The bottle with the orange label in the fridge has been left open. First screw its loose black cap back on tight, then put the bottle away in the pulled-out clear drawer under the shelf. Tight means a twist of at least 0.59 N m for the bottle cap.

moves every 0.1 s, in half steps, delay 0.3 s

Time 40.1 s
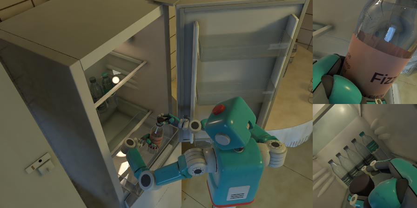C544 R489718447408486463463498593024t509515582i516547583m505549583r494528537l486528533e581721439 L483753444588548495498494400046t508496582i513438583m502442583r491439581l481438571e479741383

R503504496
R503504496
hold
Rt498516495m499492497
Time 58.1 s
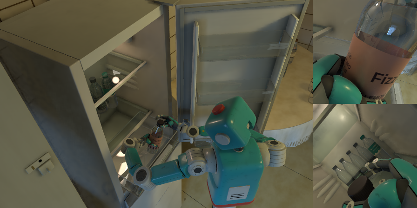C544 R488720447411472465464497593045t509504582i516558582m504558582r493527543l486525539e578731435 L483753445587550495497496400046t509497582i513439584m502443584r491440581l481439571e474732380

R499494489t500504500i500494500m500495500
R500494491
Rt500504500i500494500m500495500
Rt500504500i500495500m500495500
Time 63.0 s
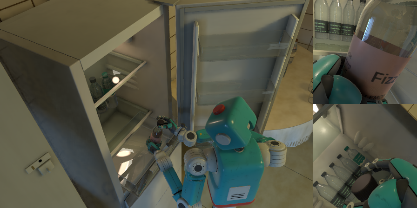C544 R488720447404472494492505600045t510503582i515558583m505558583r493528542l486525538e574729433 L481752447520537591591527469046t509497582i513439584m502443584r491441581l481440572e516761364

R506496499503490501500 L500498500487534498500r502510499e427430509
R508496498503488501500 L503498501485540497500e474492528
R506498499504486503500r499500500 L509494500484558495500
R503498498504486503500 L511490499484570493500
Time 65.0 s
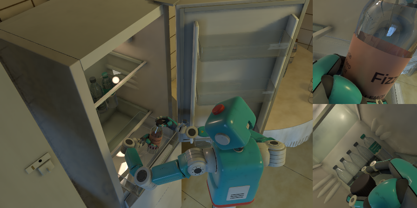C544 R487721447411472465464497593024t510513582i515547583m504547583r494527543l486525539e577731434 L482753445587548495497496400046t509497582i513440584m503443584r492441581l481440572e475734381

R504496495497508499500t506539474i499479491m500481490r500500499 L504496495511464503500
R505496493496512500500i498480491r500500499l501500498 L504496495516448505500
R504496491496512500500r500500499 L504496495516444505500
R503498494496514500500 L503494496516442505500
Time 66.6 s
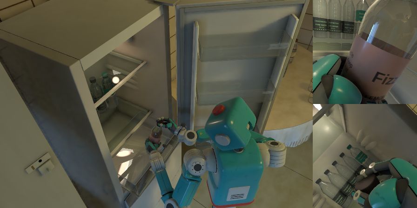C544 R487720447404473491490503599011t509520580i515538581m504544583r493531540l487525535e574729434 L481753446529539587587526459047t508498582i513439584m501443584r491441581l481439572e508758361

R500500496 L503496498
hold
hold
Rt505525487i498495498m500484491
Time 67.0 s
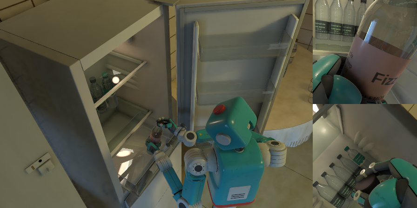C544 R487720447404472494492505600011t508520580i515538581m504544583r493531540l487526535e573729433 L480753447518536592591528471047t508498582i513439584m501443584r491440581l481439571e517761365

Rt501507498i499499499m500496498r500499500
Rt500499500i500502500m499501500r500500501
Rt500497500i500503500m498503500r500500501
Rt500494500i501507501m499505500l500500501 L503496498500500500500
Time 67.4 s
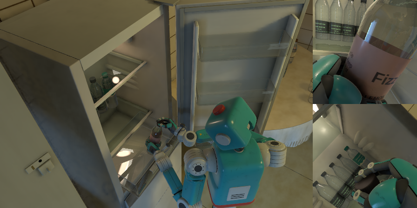C544 R487721447404473494492505600010t509520580i516536581m505544583r493530539l487526534e574729433 L481753447518536592591528471047t508498582i513439584m501443584r491440581l481439571e517761365

Rt501484501i501519502m499515499r500498502l500500502
Rt501486501i500523500m500515498r500496503l500499502
Rt501492501i499521499m500507499r500497503l500500503
Ri498506499m501499500r500499501 Lt504454483m502516495r500510500l500504501
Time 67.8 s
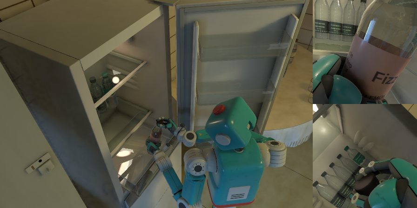C544 R487720447404472494492505600018t509516581i517540581m504549583r493530540l487526535e573730433 L481753447518536591592528471047t509498582i513439584m501443584r491440581l481440572e517761365

Ri498497500r500499501l500500502
R505498497500498500500i499495501 L503496498498508501500
R506500499503492501500i500497501m500499500l500500501 L503496498492534498500
R506500499503488501500 L503496498484552495500
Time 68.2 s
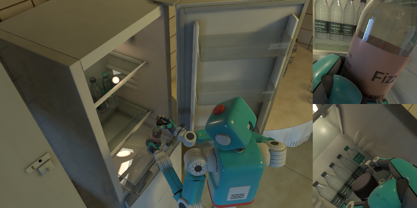C544 R487721447404472494492506600049t510503582i517564582m504561582r493527543l486526538e573730433 L481753447518536591592528471046t509497582i513439584m502443584r491441581l481440572e517761365

R503500498503488501500 L503496498484550495500
R505498497503490501500 L503496498489542497500
R506498499503492501500 L503496498490536499500e410410500
R506498499502492503500 L502498499487538498500e441440517
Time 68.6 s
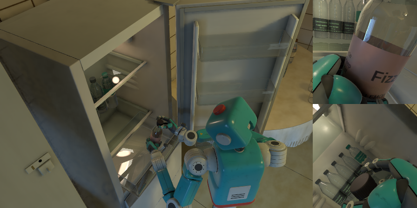C544 R488721447405472489487504599045t510504582i516559583m504559583r493526544l486526539e575730434 L482753447537541583584524451046t510497582i513440584m502443584r490441581l481440572e502754359

R505498497504488503500 L504496500484550495500
R504498495505484502500 L506492499483564494500
R503498498505484502500 L506492499484570493500t502454484i500515501m501516496r501509499l501502501
R503500498504484503500 L505494497483570494500
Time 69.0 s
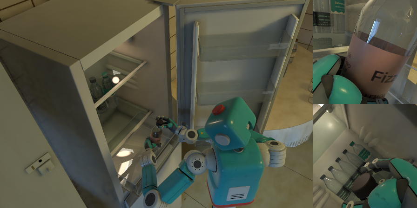C544 R488721447406471482481503598045t510504582i516559583m504559583r493526544l486526539e576730434 L482754447560547564566516426046t510497582i513439584m502443584r490441581l481440572e484737358

R503500496505484502500 L505494497481570495500
R503500496504486500500r500501500 L504492495484558495500
L502492495492530498500
hold
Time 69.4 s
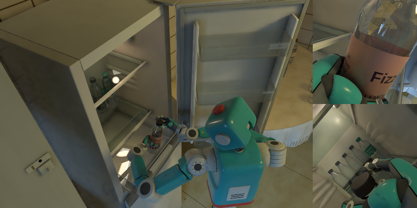C544 R488721447409471470469499595045t510504582i516559583m504559583r493526544l486526539e577731435 L483753446584549522524503403047t509497582i512438584m503443584r491441581l481440572e478736371

L505496493499502503500
Rr501500500
hold
R504494495
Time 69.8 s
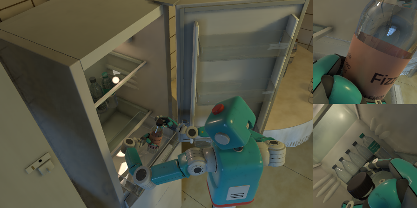C544 R488722447411472464464498593045t510504582i516559583m504559583r493527543l486526539e577731434 L483753445588548496497496400047t508497582i513439584m503443584r491440581l481439571e474732381

R501492493502500499500r500500501 L504496495498498501500t506454484i501515501l501504501
R500492491t500504500i500495500m500495500 L503494494497498502500
Rr499500500
Rt500504500i500495500m500495500 Lm500516496l500502501
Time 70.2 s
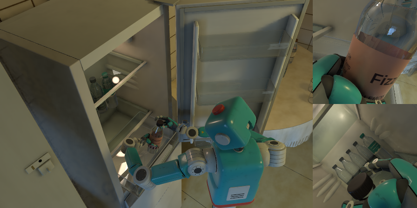C544 R488721447411472464464497593045t510504582i516559583m504559583r494527543l486526539e577731434 L483753445587549495497495400047t507497582i513439584m503443584r491440581l481439571e474732381

Rt500504500i500495500m500495500
Rt500504500i500495500m500495500
Rt500504500i500495500m500495500 Lt507454484l500505501
Rt500504500i500495500m500495500
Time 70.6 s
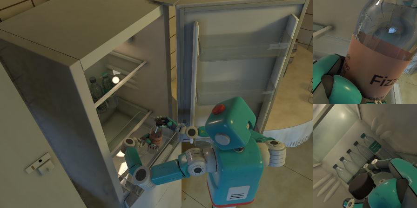C544 R487721446411472464464497593037t510507582i516554583m504554583r493527543l486526539e577730434 L483753445587549495498494400047t507497582i513438584m503442584r491440581l481439571e474732380

Rt500505500i500494500m500495500
Rt500505500i500494500m500495500 Ll500501501
Rt500504499i499497499m500498499
Rt502523492i498489496m499490495r500500499l500500499
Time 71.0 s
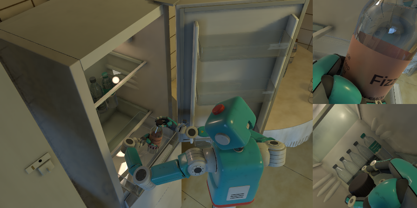C544 R487721446411472464464497593026t510512582i516547583m504547583r493527543l486526539e577730434 L483753445587549495498494400047t508497582i513438584m502442584r491440581l481440571e474732380

Rt504537481i497481492m499483491r500500498l500500498 Lt508454484l500504501
R503496494501502502500t506541473i497478489m499480488 L504496495501492502500
R503496494498506501500m499481490r500500498l501500498 L504496495506474503500
R505496493496510500500i499479490m499481489r500501499 L504496495512458505500t507453483l500502501
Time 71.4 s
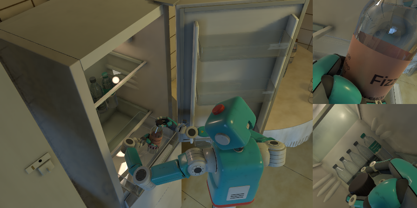C544 R487721446411472464464497593021t510514582i515545583m504545582r493527542l486526539e577730434 L483753445587549495498494400047t508497582i513438584m502442584r491440581l481438571e474732380

R505496493496512500500r500501499 L504496495513450507500
R503496494496512500500r500500499l500500498 L504496495513450507500e521514447
R503496494494512501500 L505496497514450504500l500505501
R502496495494512501500m501487492l500500499 L503498498514448504500
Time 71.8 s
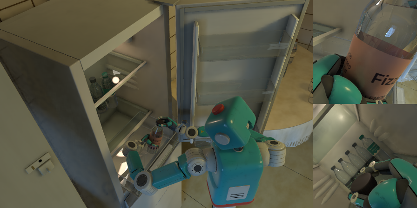C544 R487721447409473468467497594016t510516582i516542582m504543582r493529539l486526537e577730435 L483753445586550512514499401047t509498582i513438584m502443584r491440581l481439571e476734374

R502496495495512503500 L502498499515448506500
R502496495495510503500 L502498499512452505500l500501501
R502496495495508503500i497479489m501488493l500500499 L505498497511462503500
R502496495495508503500 L508496498510472501500e508502489
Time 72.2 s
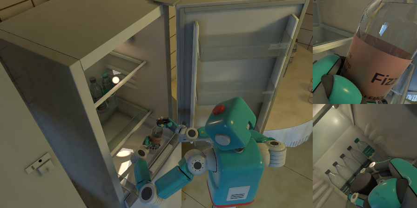C544 R487721447407473475474499597014t510516581i515542582m502538580r493530539l486527536e576729435 L483753445576550542544508410047t509498582i514438584m502443584r491440581l481439571e481737362

R502496495495508503500 L506496499510474501500l500504501e539552492
R501496493495508503500 L503496498511466503500
R502496492495510503500 L505498497512458505500
R503496494492512502500 L506498499514452504500
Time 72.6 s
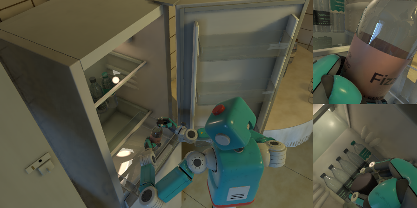C544 R487721447405474482481501598013t510516581i516542582m502536581r493530539l487527535e576729435 L482753446557546568570516430047t508497582i514438584m502443584r491440581l481438571e482734357

R503496496492514502500 L505498502514450504500i499516501l500501501
R503498496495510503500 L504498500510460501500e592552542
L504498500504478500500
Ll500504501
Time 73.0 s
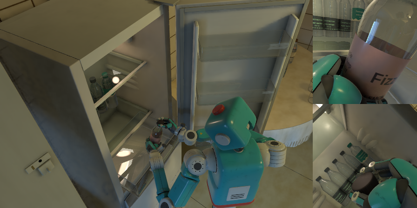C544 R487721447404474489488503599012t511518581i516542582m502537582r493531540l486527535e575729434 L482752446534541585585524454047t509497582i514438584m502442584r491440581l481440571e502754358

Rt505537475i496479489m501489491r500499499l500501499
R502496495
R503496496497502504500t501522491i498489496m501494496r500499500
Rt501500500i500499500m499500500r501500500l500499501 Lt509454484l500502501
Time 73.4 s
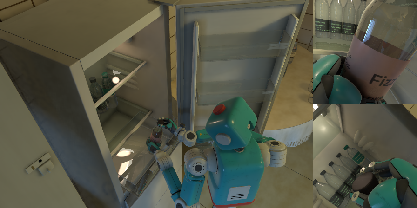C544 R487721447404474493492505600012t510518581i516541582m502537582r493531540l486527535e574729433 L481752447518537591592526471047t507497582i513438584m502442584r491440581l481439571e515760363

Rt500498500i500502500m499502500r501500500
Rt500497500i500503500m499503500
Rt500492500i500509500m500513500r500499501l500500501 Lt507454483l501504501
Rt500486500i500516500m500521499r500498501l500500501
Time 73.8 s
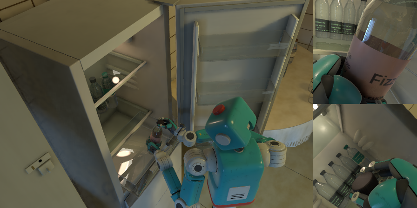C544 R487721447404474494492505600015t510516581i516543582m502538582r493531540l486527534e574729433 L481752447518537591592526471047t508497582i513438584m502442584r491440581l481439571e515760363

Rt500490501i499516499m502522498r500496503l500500503
Rt500496501i499506500m503512499r500498502 Lt504454484l501500500
Ri499499500m502501500r500498502
Rt500501500m501496501l500500501
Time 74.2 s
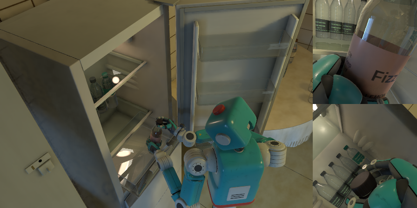C544 R487721447404473494492506600035t510507581i517554583m501551583r493530540l486526535e573730433 L481752447518537591592526471047t512497582i512438584m502443584r491441581l481441572e515761364

Ri500498500l500500501 Lt503454484i501516501l500502501
hold
hold
Lt502454484r501510499l501503501
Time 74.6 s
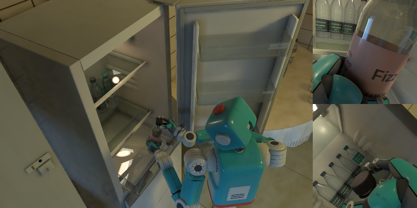C544 R487721447404473494492506600047t510503582i515559583m504561582r493527543l486526538e573730433 L481752447518537591592526472047t511497582i512438584m502443584r491441581l481440572e515761364

hold
hold
hold
L501498497
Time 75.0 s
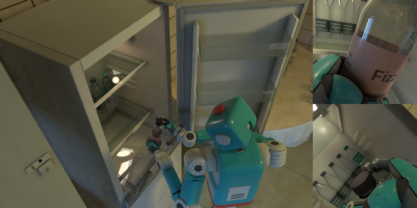C544 R487721447404473494492506600045t510503582i516558583m504559582r493527543l486526539e573730433 L481752447518537591592526472046t511497582i512439584m502443584r491441581l481440572e515761364

Rr500500501
hold
L503496496
hold
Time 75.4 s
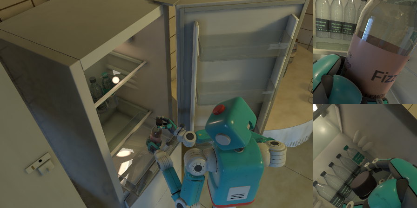C544 R487721447404473494493506600045t510503582i516558583m504559582r493527543l486526539e573730433 L481752447518537591592526472046t510497582i513439584m502443584r491441581l481440572e515761364

hold
Le510504513
Le527510524
Le535514533
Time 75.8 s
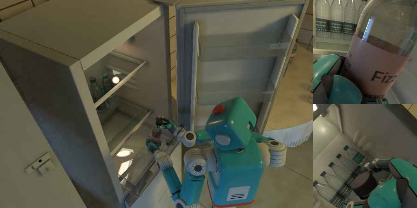C544 R487721447404473494492506600045t510504582i516558583m504559582r493526544l486526539e573730433 L481752447518537591592526472046t510497582i513439584m502443584r491441581l481440572e515760364

R505498497t500499500i500501500m500501500 L503496498500502500500t502454484r502510499e530512533
R508496498503496501500 L503496496496524500500e465494495
R511496499505488502500 L501496497490550499500
R505498497505484502500t500499500 L500496496485564497500
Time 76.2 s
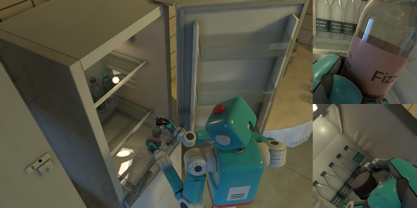C544 R487721447404473494492506600045t510504582i516558583m504559582r493526544l486526539e573730433 L481752447518537591592526472046t510497582i513439584m502443584r491441581l481440572e520762367

R503498496505484502500 L500498496481566495500
R504498500504486503500 L502498499481566495500e396438508
R507498501504486503500 L504494500483564494500
R507498501503490501500 L506490499489546497500
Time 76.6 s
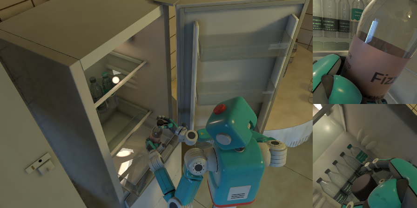C544 R488721447405472487485503599047t510503582i516559583m504560582r493526544l486526539e575729434 L482753447544542579580522444046t508497582i513439584m502443584r492441581l481439572e503756362

hold
hold
hold
R503498494
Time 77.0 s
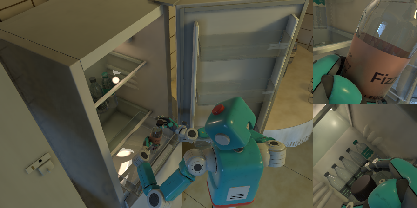C544 R488721447407472477476500597047t510502582i516559583m504560582r493526544l486526539e577730435 L482753446573548548549511413046t508497582i513439584m502443584r492441581l481439572e487746365

Lt505454484r500510500l499504501
hold
R500498496 L503496498
R499498494
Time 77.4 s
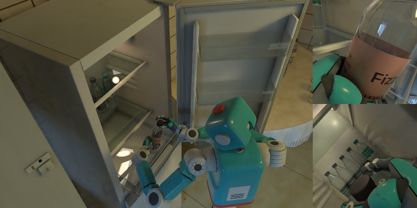C544 R488721447407472477476500597047t510502582i516559583m504560582r493526544l486526539e577730435 L482753446574549546548511413046t508497582i513439584m502443584r492441581l481439572e487746365

R498498492
R498498492r500500499
Lr501509499l501503501
hold
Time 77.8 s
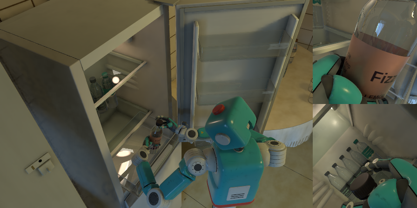C544 R487721447407472477476500597047t510502582i516559583m504560582r493526544l486526539e576730435 L482753446574548547548511413046t510497582i512439584m502443584r491441581l480440572e487746365

Rt500504500i500496500m500496500
Rt500505500i500495500m500495500r500500501
Rt500505500i500495500m500495500
Rt500505500i500495500m500495500
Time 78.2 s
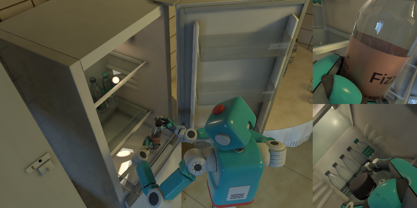C544 R487721446407472477476500597047t510502582i516559583m504560582r493527543l486526539e576730434 L482753446574548547548511413047t510498582i512439584m502443584r491441581l480440572e487746365

Rt500505500i500495500m500495500
Rt500504500i500495500m500495500
Rt500504500i500495500m500495500 Lt502454484l502503501
Rt500504500i500495500m500496500
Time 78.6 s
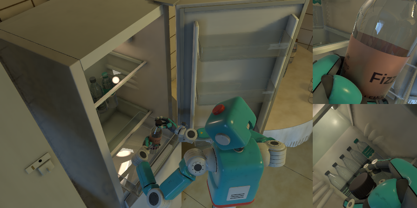C544 R487721446407472477476500597036t510508582i516553583m504554582r493527543l486526539e576729434 L482753446574548547548511413047t510498582i512439584m502443584r491441581l480440572e487746365

Rt500504500i500501500m500495500
Rt500499500i500501500m500495500
Rt501514497i499492498m500494498
Rt503530487i498483495m500487494r500500498l500500499
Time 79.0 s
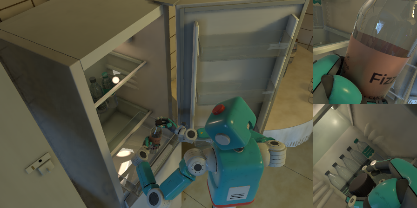C544 R487721446407472477476500597026t510512582i516548583m504548583r493526543l486526539e576729434 L482753446574548547548511413047t509497582i512439584m502443584r491441581l481440572e487746365

Rt506541474i497477491m499480489l500500498
R502496495500502500500t506540474r500500498 L503496498503490501500
R500496496498504501500t506540473i496479490m498480489r500500498 L503498498506476503500
R499496494497506502500t506541472i494480491r500500498l501500498 L504498495509468504500t505454484l500504501
